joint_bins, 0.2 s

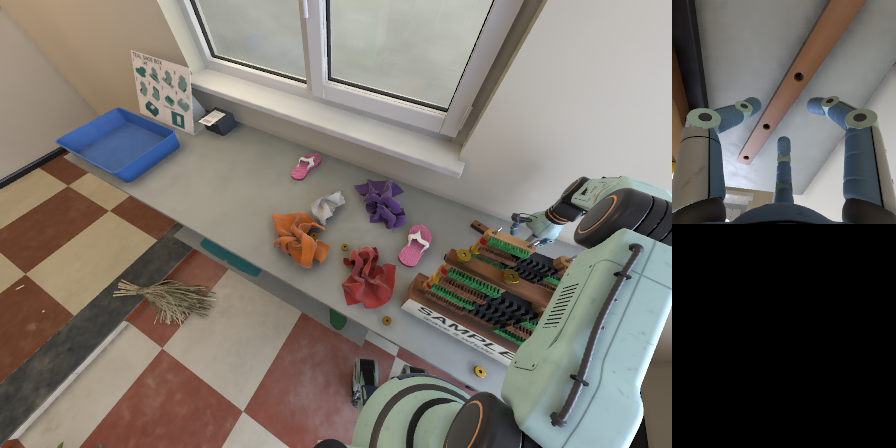R joints 34 63 57 5 54 0, 523 -371 55, -1 0 -100, 80 -60 -1, 59, tips 0 -38 147, 33 19 146, -32 18 146. Torso joints 277. Base. Camera 42 220 774, 54 8 -84, 14 -99 0

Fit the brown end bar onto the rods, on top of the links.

128 129 127 128 127 129 107 128 128 128 128 128 128 128 128 128 128 128 128 128
